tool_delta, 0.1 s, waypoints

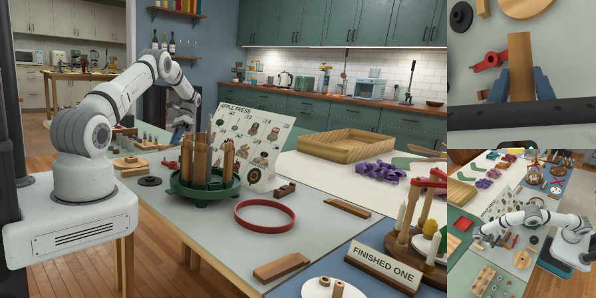R -195 345 1307, -27 82 -51, -51 33 80, 35. Base. Camera 428, 2 26 96, 100 -7 0

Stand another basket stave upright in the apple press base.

R501477492510489520490 B500500500
